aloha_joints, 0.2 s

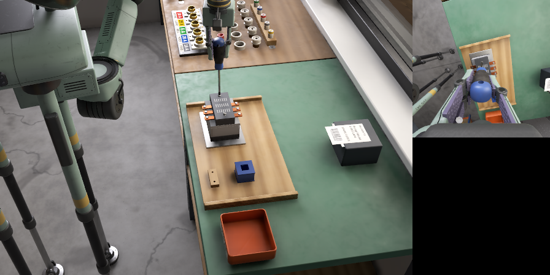R joints -64 122 56 105 48 109 54, 579 -16 271, 0 0 -100, 93 -37 0, 31. Torso joints 600. Base. Camera 219 -1094 1012, 20 69 -69, 96 -30 -1
[-1.120, 2.137, 0.976, 1.826, 0.836, 1.901, 0.945, 0.26, 0.600, 0.000, 0.000, 0.000]

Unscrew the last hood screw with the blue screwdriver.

[-1.128, 2.145, 0.989, 1.827, 0.828, 1.882, 0.398, 0.18, 0.600, 0.000, 0.000, 0.000]
